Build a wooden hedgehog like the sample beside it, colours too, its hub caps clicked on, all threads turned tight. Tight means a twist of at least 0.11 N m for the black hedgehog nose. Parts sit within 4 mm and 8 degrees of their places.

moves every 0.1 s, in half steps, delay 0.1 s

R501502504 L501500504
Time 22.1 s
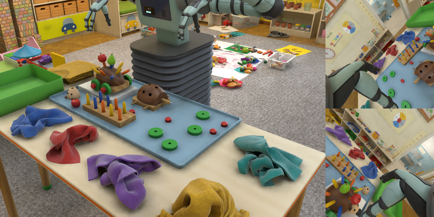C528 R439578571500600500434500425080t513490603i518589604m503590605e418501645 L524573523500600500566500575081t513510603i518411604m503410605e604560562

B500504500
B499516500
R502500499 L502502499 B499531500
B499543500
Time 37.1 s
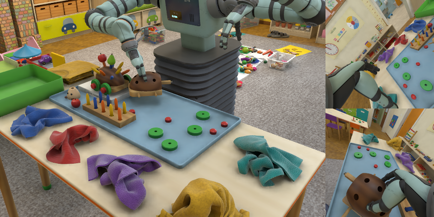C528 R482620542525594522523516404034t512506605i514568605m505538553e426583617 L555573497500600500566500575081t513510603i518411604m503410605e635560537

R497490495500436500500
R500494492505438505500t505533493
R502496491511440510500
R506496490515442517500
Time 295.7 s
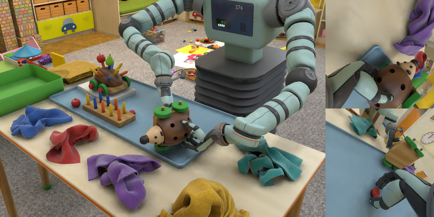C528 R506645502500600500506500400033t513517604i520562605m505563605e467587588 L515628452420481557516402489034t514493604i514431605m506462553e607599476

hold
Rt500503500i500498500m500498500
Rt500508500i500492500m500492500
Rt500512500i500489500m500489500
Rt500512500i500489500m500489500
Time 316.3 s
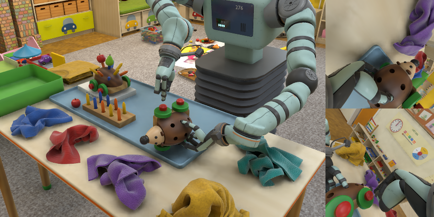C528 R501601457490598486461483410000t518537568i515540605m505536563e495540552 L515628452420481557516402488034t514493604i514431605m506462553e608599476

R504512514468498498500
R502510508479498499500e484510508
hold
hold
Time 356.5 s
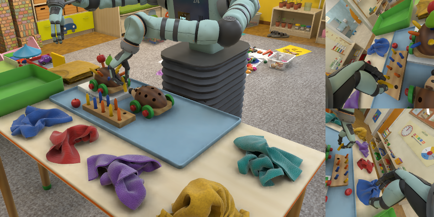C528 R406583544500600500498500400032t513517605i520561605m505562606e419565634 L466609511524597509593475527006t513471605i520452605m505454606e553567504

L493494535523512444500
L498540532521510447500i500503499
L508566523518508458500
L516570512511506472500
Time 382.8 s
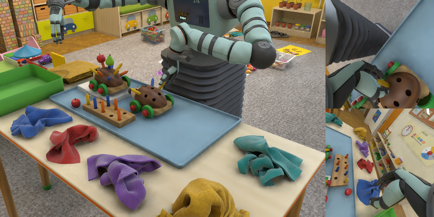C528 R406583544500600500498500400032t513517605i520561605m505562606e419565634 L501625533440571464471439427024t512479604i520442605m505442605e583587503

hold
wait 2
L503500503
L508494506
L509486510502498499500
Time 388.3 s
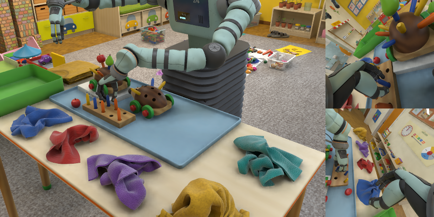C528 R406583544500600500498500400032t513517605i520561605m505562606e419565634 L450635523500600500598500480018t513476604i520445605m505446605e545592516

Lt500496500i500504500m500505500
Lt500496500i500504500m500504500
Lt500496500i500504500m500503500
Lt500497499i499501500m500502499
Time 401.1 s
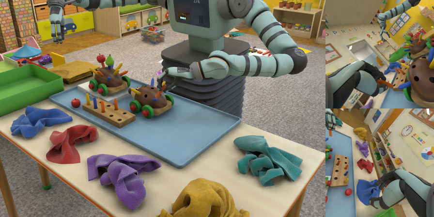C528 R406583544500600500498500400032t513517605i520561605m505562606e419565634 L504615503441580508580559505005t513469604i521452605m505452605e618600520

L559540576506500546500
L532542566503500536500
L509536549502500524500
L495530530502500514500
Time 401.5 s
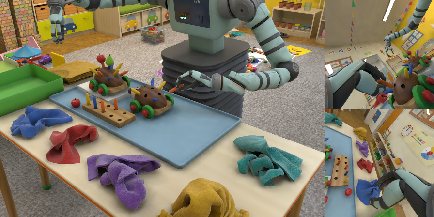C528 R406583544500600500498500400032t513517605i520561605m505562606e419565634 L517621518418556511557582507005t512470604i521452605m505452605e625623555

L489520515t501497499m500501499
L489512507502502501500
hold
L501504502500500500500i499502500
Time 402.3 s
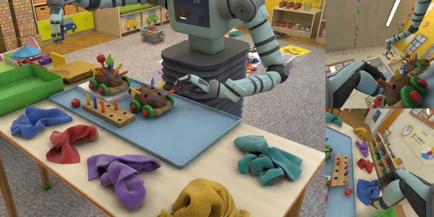C528 R406583544500600500498500400032t513517605i520561605m505562606e419565634 L515626523415551512552585508006t513470604i520452606m505452605e620627562

L496500501502502499500
L492500500502506499500
L490504501
L488508503
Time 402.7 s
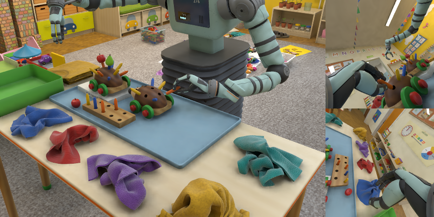C528 R406583544500600500498500400032t513517605i520561605m505562606e419565634 L514625523415551514552585507006t513470604i520452606m505452605e620627560

L488508503
L488508503t500496499
L485512504
L483514505
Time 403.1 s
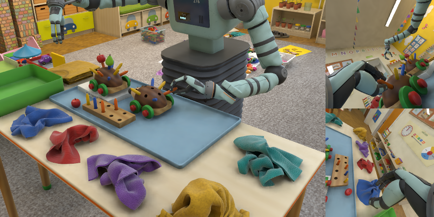C528 R406583544500600500498500400032t513517605i520561605m505562606e419565634 L511627523415551515552585507006t513470604i520452606m505452605e617628560

L486510504
L494506502
hold
hold
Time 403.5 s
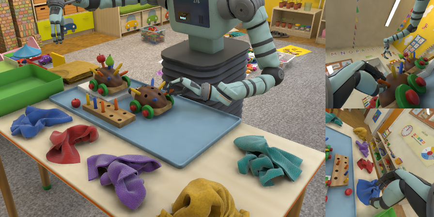C528 R406583544500600500498500400032t513517605i520561605m505562606e419565634 L508629524415551515552585507006t512470604i520452606m505452605e615629560

hold
Lt500498500i500501500m500501500
Lt500499500i500501500m500501500
Lt500501500i500499500m500499500
Lt500502500i500498500m500498500
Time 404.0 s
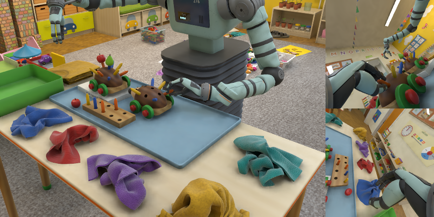C528 R406583544500600500498500400032t513517605i520561605m505562606e419565634 L508629524415551515552585507006t512470604i520451606m505451605e615629560

Lt500503500i500497500m500497500
Lt500503500i500497500m500497500
Lt500508500i500491500m500492500
hold
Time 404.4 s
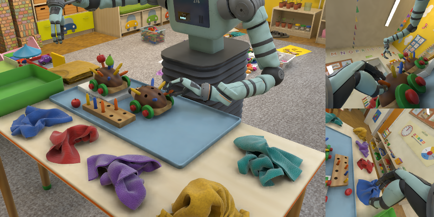C528 R406583544500600500498500400032t513517605i520561605m505562606e419565634 L508629524415551515552585507012t512473604i520449606m505449605e615629560

Li500495499
hold
Lt501501500
hold
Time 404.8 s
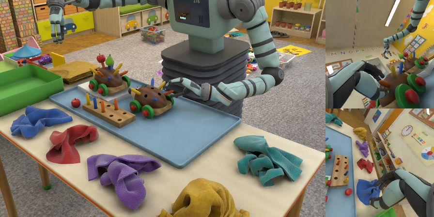C528 R406583544500600500498500400032t513517605i520561605m505562606e419565634 L508629524415551515552585507025t512480604i520442605m505442605e615629560

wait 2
L504500501
L510496499
L513488495499500498500
L513478488498500494500
L502468477496502486500
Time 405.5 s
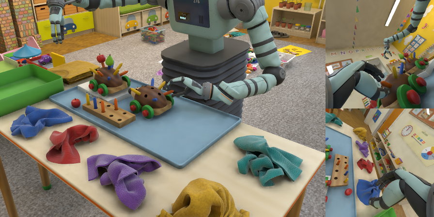C528 R406583544500600500498500400032t513517605i520561605m505562606e419565634 L509628523415551515553585507026t513480604i520442605m505442605e616628559

L482458461493506475500e518438378
L452452452493508465500
L423450450488508455500
L403454455484508448500e411364327
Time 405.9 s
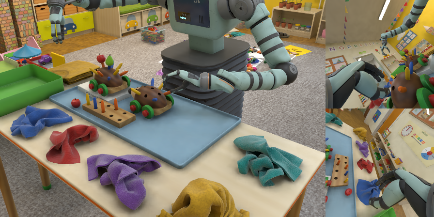C528 R406583544500600500498500400032t513517605i520561605m505562606e419565634 L505619515427566516567574501026t513480604i520442605m505442605e619616535

L391462464483508444500e370384367
L382472485483508444500e339410408
L378484507483508444500
L383500526484508446500
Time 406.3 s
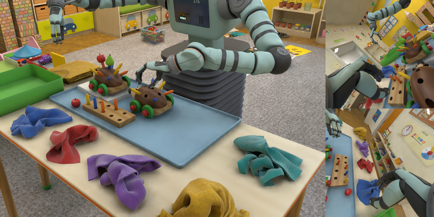C528 R406583544500600500498500400032t513517605i520561605m505562606e419565634 L483612508460591510590541489026t513480604i520442605m505442605e593592506

L398518537485508452500
L421530539488506464500
L447536533491504475500
L471534522496504485500
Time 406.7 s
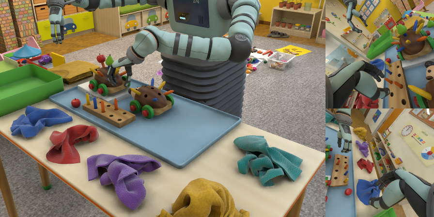C528 R406583544500600500498500400032t513517605i520561605m505562606e419565634 L462615513493600502598507482026t513480604i520442605m505442605e560581504

L488528511498502494500
L499518504
L503510503
hold
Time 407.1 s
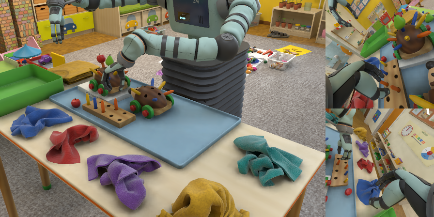C528 R406583544500600500498500400032t513517605i520561605m505562606e419565634 L458621516500600500598500480026t513480604i520442605m505442605e553582507

hold
hold
hold
L502510501
L502520501
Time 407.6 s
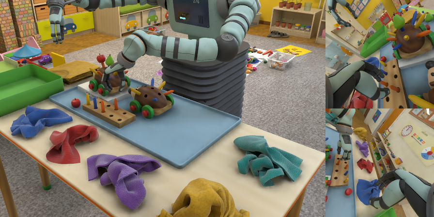C528 R406583544500600500498500400032t513517605i520561605m505562606e419565634 L458621516500600500598500480026t513480604i520442605m505442605e553582507

L502534501
L502544501
L502546501
L503542503
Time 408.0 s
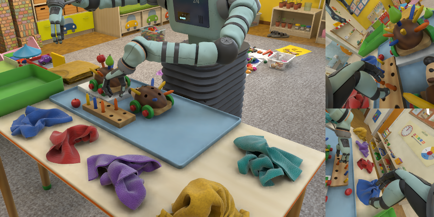C528 R406583544500600500498500400032t513517605i520561605m505562606e419565634 L458628516500600500598500480026t513480604i520442605m505442605e553586509

L502530501
L502518501
L502508501
hold
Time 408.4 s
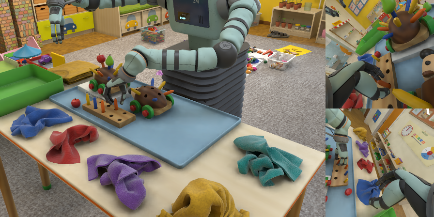C528 R406583544500600500498500400032t513517605i520561605m505562606e419565634 L458635516500600500598500480026t513480604i520442605m505442605e553589510

hold
Lt500497500i500502500m500503500
Lt500495500i500504500m500505500
Lm500505500
Lt500496500i500504500m500505500
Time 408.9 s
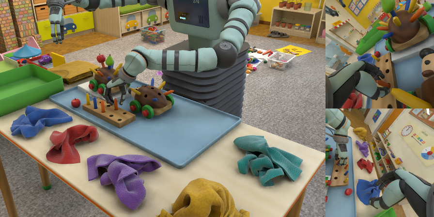C528 R406583544500600500498500400032t513517605i520561605m505562606e419565634 L458635516500600500598500480020t513477604i520444605m505445605e553589510

Lt500496500i500504500m500505500
Lt500496500i500504500m500505500
Lt500496500i500504500m500504500
Lt500496500i500504500m500503500
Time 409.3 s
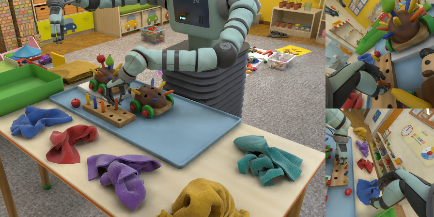C528 R406583544500600500498500400032t513517605i520561605m505562606e419565634 L458635516500600500598500480010t513472604i520449605m505451605e553589510

Lt500499499i499500500m500501499
Lt500497499i499500500m500502499
hold
L502494501t500496499i500501500m500503499
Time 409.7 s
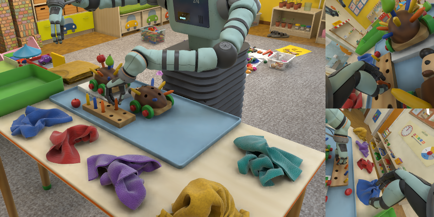C528 R406583544500600500498500400032t513517605i520561605m505562606e419565634 L458635516500600500598500480008t513471604i520450605m505451605e553589510

L502484501
L502472501t499497499m500504499
L504462499502498499500
L513456495509492494500
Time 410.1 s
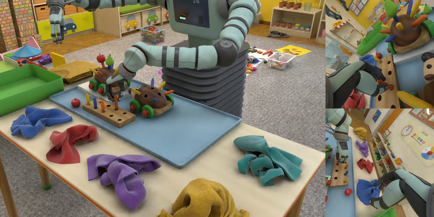C528 R406583544500600500498500400032t513517605i520561605m505562606e419565634 L458630516500600500598500480007t514470604i520451605m506451606e553588509

L522454488515484488500
L534460479525474479500t499496499
L546468471536466470500
L555476467545458466500
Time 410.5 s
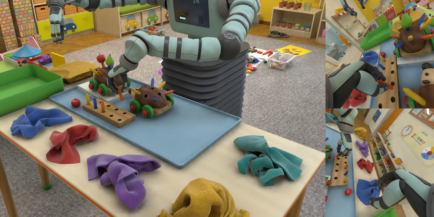C528 R406583544500600500498500400032t513517605i520561605m505562606e419565634 L464621513511598516599490495007t513471604i520451605m506452606e555581506

L559480466548454463500t500495499i500501500
L559488472544458464500m499504498
L553496482538464470500
L544506493527474476500
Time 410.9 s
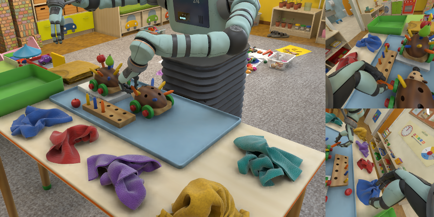C528 R406583544500600500498500400032t513517605i520561605m505562606e419565634 L476617507524581553590461518006t514470604i520452605m505452606e559574503

L532514504517484485500
L520516511508492492500
L510516514503498497500
L504510509
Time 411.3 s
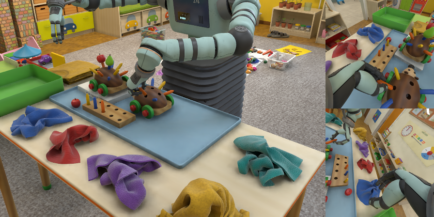C528 R406583544500600500498500400032t513517605i520561605m505562606e419565634 L482619508526572564584450523006t514470604i520452605m505452606e563575502

hold
hold
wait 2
L503504505499496502500t499496499
L502506508500494506500
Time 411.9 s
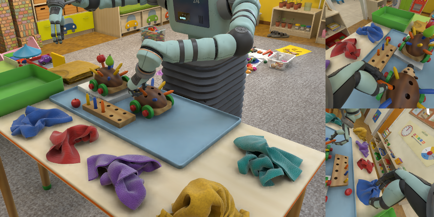C528 R406583544500600500498500400032t513517605i520561605m505562606e419565634 L482620509525572565584450523006t514470604i520452605m505452606e563575502

L504508507
L504510509
L504510509
L505510511
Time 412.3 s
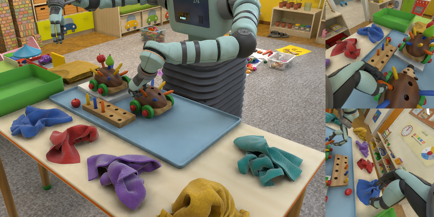C528 R406583544500600500498500400032t513517605i520561605m505562606e419565634 L482622511522573565584452525006t514470604i520452605m505452606e565577502

L506516515
L508518516
L507514513
L504508507
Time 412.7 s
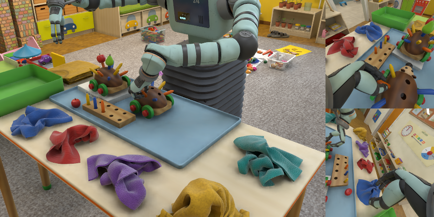C528 R406583544500600500498500400032t513517605i520561605m505562606e419565634 L484624513522573565584452525006t514470604i520452605m505452606e567579502

Lt498496499
hold
hold
hold
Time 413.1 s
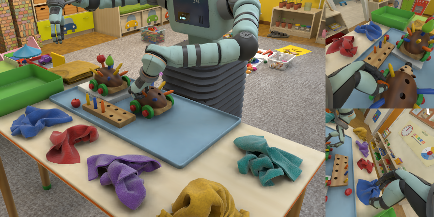C528 R406583544500600500498500400032t513517605i520561605m505562606e419565634 L484625514522573565584452524006t513470604i520452605m505452606e567579502

hold
hold
Lt499498499m500502499
Lt500499500m500501500
Lt500501500i500499500m500499500
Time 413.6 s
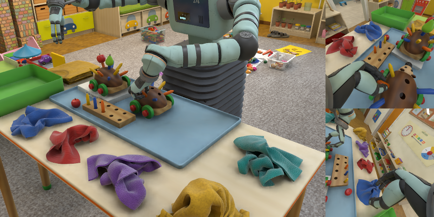C528 R406583544500600500498500400032t513517605i520561605m505562606e419565634 L484625514522573565584452524006t513470604i520452605m505452606e567579502

Lt500502500i500498500m500498500
Lt500502500i500497500m500498500
Lt500503500i500496500m500497500
Lt500507500i500492500m500492500
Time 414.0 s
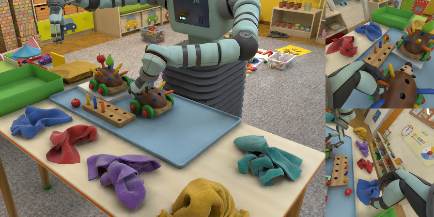C528 R406583544500600500498500400032t513517605i520561605m505562606e419565634 L484625514522573565584452524010t513472605i520450605m505450606e567579502

Lt500507500
hold
Li500497501
Li500499500m500499499
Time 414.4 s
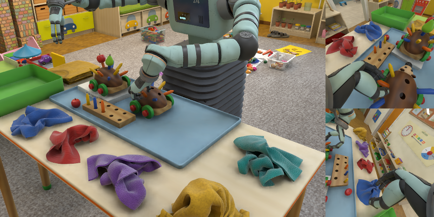C528 R406583544500600500498500400032t513517605i520561605m505562606e419565634 L484625514522573565584452524024t513479605i520443605m505442606e567579502

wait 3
L501498498
L500494494
L492488492496502501500
L478480493493504504500
